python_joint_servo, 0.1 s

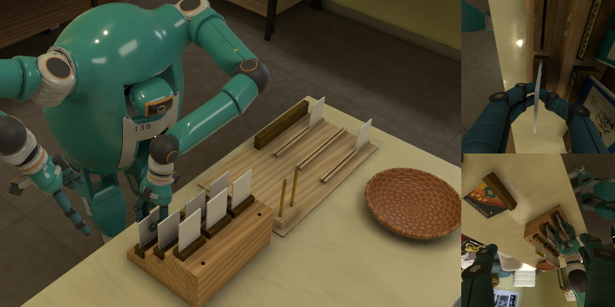R joints 72 119 -56 111 136 -70 -144, 379 -391 1095, 22 42 -88, -89 45 -1, 126, tips 0 -75 146, 12 74 147, -12 74 147. L joints 104 11 -89 85 -88 63 102, 348 -187 864, -4 -20 -98, 99 11 -6, 0, tips 0 8 145, 12 -7 146, -12 -8 146. Torso joints 467. Base. Camera 1231 -852 2025, -52 56 -64, 70 71 5
right.servo_j([1.258, 2.082, -0.982, 1.932, 2.369, -1.214, -2.510])
right.gripper.move(0.126)
right.move_thumb(0.000, -0.075, 0.146)
right.move_index(0.012, 0.074, 0.147)
right.move_middle(-0.012, 0.074, 0.147)
left.servo_j([1.823, 0.187, -1.547, 1.489, -1.538, 1.094, 1.780])
left.gripper.move(0.000)
left.move_thumb(0.000, 0.008, 0.145)
left.move_index(0.012, -0.007, 0.146)
left.move_middle(-0.012, -0.008, 0.146)
torso.move(0.467)
base.move(0.000, 0.000, 0.000)

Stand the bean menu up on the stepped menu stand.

left.servo_j([1.817, 0.183, -1.552, 1.485, -1.543, 1.090, 1.779])
left.move_thumb(0.000, 0.002, 0.142)
left.move_index(0.012, -0.002, 0.144)
left.move_middle(-0.012, -0.002, 0.144)
